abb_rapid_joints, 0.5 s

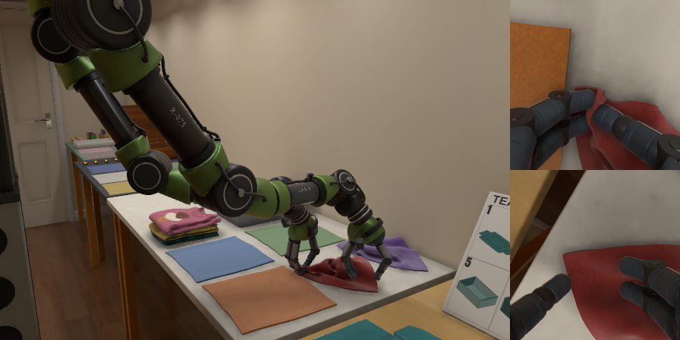R joints -9 28 58 -37 -65 -110, 681 -185 47, 5 2 -100, -64 77 -1, 40, tips 0 -29 145, 12 28 146, -12 28 146. L joints -28 22 62 -25 -51 -140, 606 -20 17, 0 0 -100, 100 4 0, 0, tips 0 7 141, 12 -8 144, -12 -8 144. Torso joints 703. Base. Camera -56 -921 538, 48 85 -21, 87 -50 -3
T_ROB_R: MoveAbsJ [-8.9,28.1,57.9,-36.5,-64.8,-110.4], vmax, fine, tool0;
T_ROB_R: g_MoveTo 39.5;
T_ROB_R: Set_thumb [0.0,-28.6,145.3];
T_ROB_R: Set_index [11.5,28.0,146.4];
T_ROB_R: Set_middle [-11.5,28.0,146.4];
T_ROB_L: MoveAbsJ [-28.2,22.3,62.1,-24.7,-51.1,-139.7], vmax, fine, tool0;
T_ROB_L: g_MoveTo 0.0;
T_ROB_L: Set_thumb [0.0,6.8,141.5];
T_ROB_L: Set_index [11.5,-8.1,144.0];
T_ROB_L: Set_middle [-11.5,-8.4,144.0];
Set_torso [703.2];
Set_base [0.0,0.0,0.0];

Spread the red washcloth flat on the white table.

T_ROB_R: MoveAbsJ [-9.5,31.5,49.8,-40.2,-70.1,-94.1], vmax, fine, tool0;
T_ROB_R: g_MoveTo 38.2;
T_ROB_R: Set_thumb [0.0,-28.3,145.9];
T_ROB_R: Set_index [11.5,26.9,146.4];
T_ROB_R: Set_middle [-11.5,26.9,146.4];
T_ROB_L: MoveAbsJ [-28.2,22.4,61.8,-24.7,-50.9,-139.7], vmax, fine, tool0;
T_ROB_L: Set_thumb [0.0,-15.6,127.6];
T_ROB_L: Set_index [11.5,10.6,134.1];
T_ROB_L: Set_middle [-11.5,10.1,134.3];
Set_base [0.0,-0.1,0.0];
